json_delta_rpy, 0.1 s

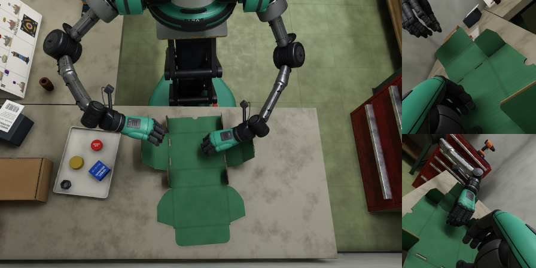R 488 -162 164, 10 26 -96, 7 96 27, 26, tips 15 24 124, 21 65 125, 4 66 125, -12 66 122, -28 68 109. L 498 45 26, 10 -26 -96, -6 96 -26, 26, tips 16 -25 125, 21 -66 125, 4 -65 125, -13 -66 122, -27 -69 109. Base. Camera 831 -53 1111, -33 5 -94, 7 100 3

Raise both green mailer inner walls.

{"right": {"position": {"x": -11.0, "y": 8.4, "z": -1.0}, "rotation": {"roll": -1.7, "pitch": -1.9, "yaw": 0.2}, "grip": 0.25, "thumb": {"thumb_x": -0.4, "thumb_y": 1.9, "thumb_z": 0.0}}, "left": {"position": {"x": 0.8, "y": 2.0, "z": 16.7}, "rotation": {"roll": 0.8, "pitch": -0.6, "yaw": -0.3}, "grip": 0.29, "thumb": {"thumb_x": 0.2, "thumb_y": -2.8, "thumb_z": -1.0}}}
